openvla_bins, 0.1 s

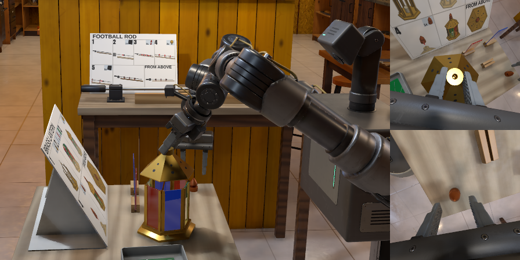R -4 122 1970, -2 96 28, -100 -3 3, 52. L -68 44 1645, -53 66 53, 52 -23 82, 29. Camera 1559, 3 -96 -28

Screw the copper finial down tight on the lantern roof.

128 133 129 128 128 128 108 128 130 128 128 128 128 1
